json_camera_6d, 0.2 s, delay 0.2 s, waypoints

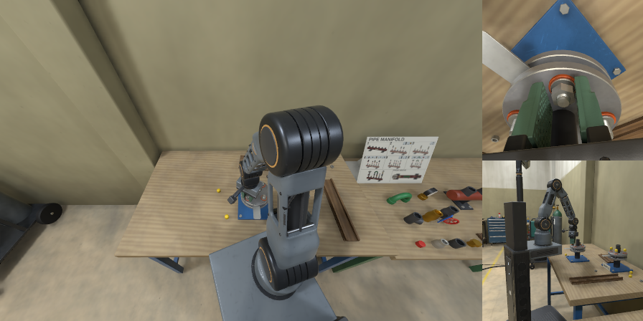R 33 156 718, 0 68 74, -85 -39 36, 25. Base. Head -21 48. Camera 1610, 0 -67 -74
{"arm": {"position": [0.033, 0.156, 0.718], "rotation": [-0.533, 0.623, -0.572, -0.846, -0.394, 0.358], "gripper": 0.025}, "base": [0.000, 0.000, 0.000], "head": [-0.365, 0.833]}

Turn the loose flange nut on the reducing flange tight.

{"arm": {"position": [0.033, 0.155, 0.718], "rotation": [-0.539, 0.621, -0.569, -0.842, -0.399, 0.362], "gripper": 0.000}, "base": [0.000, 0.000, 0.000], "head": [-0.365, 0.833]}
